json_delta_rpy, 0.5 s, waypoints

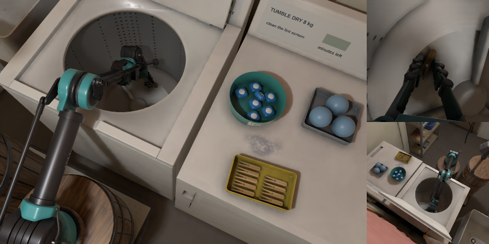R 143 756 26, 27 8 -96, 48 -87 6, 21. Camera 582 125 1410, -13 34 -93, 90 43 3

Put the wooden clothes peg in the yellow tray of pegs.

{"arm": {"position": {"x": -2.0, "y": -0.9, "z": 8.4}, "grip": 0.08}}
